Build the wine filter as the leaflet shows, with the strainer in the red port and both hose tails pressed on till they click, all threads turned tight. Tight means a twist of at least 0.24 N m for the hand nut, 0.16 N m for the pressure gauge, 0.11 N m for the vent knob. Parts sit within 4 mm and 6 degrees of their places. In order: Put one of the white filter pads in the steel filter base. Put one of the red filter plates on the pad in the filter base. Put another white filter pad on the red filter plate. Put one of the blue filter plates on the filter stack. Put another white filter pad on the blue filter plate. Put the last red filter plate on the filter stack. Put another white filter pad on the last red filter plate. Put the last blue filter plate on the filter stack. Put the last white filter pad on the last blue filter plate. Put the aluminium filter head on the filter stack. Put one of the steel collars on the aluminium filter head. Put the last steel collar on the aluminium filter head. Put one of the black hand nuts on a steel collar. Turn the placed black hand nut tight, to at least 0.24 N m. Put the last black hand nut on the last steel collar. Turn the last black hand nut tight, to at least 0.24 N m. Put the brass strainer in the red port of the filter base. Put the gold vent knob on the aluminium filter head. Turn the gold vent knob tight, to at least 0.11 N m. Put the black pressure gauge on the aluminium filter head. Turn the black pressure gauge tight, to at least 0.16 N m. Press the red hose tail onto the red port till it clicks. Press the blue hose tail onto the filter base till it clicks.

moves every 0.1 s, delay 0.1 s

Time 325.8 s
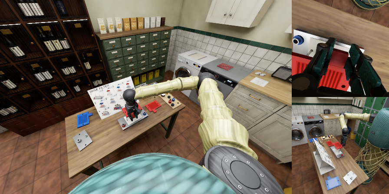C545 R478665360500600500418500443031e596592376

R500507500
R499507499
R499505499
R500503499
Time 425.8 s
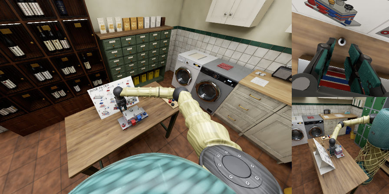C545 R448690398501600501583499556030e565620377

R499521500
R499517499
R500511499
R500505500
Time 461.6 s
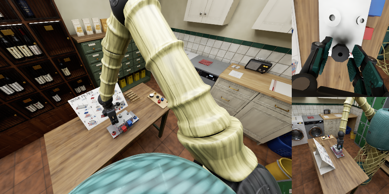C545 R441666354500600500562500421043e495501344

R500500500500442501500
R499500499500443501500
R499500499500444500500
R500501500500443500500
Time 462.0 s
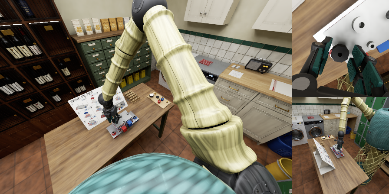C545 R441666354501600499600499496043e508509357

R500501500500443500500e523520520
R500500500500443500500
R500499499500444500500
R500500499500445500500e519518515
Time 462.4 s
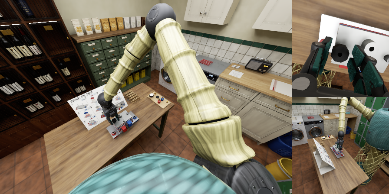C545 R441666354501600500569499572043e518517365

R500501500500445501500e515516512
R500501500499445500500
R500500500500447500500
R500500499500448500500
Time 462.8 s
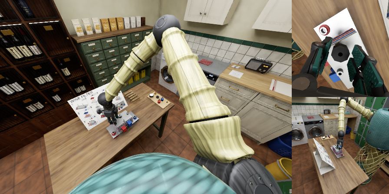C545 R441666354501600500494500600043e525525371

R500500500500448500500
R499500500500448500500e508511506
R500500500500448500500
R499500499499447500500
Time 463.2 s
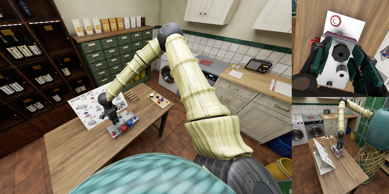C545 R441666354501600501426500567043e530531375

R500500499500448500500
R500500500500448500500
R500500500500451500481
R500500500500469500500
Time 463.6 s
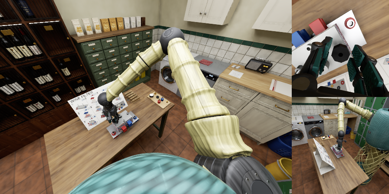C545 R441666354501600500400501495043e533536377

hold
hold
R500500500500504500500e496493497
R500500500500521500500e490485493
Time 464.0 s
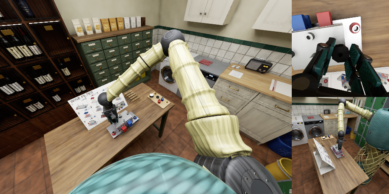C545 R441667354500600500405501468031e535538378

R500500499500540500490
R500500499500551500500
R501500500500554500500
R501500500500554500500e488485492
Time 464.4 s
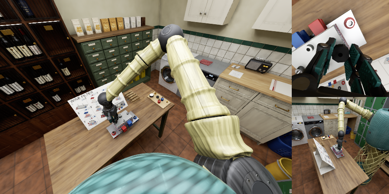C545 R441666354501600500401500517030e531532375

R501500500500554500500
R500500499500554500500
R500500499500554499500
R500500499500554499500
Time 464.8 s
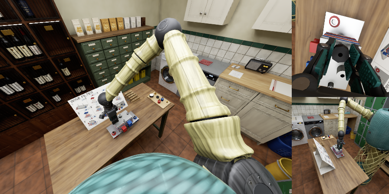C545 R441667354500600500444500583030e526526372

R500500499500554500500e484482487
R500500499500554500500
R500500499500555499500
R500500499500556499500e479481483
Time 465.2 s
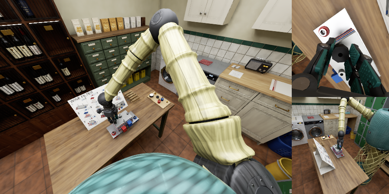C545 R441666354500600500520500598030e520519367

R500500499500556499500
R500500499500556499500e475480479
R500500499500557499500
R500500499500556499500e471481474
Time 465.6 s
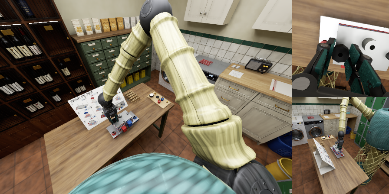C545 R441666354500600500586500551030e510511359

R500500499500556500500
R500500499500556500500e471484472
R501500500500556499500
R500500500500545499500
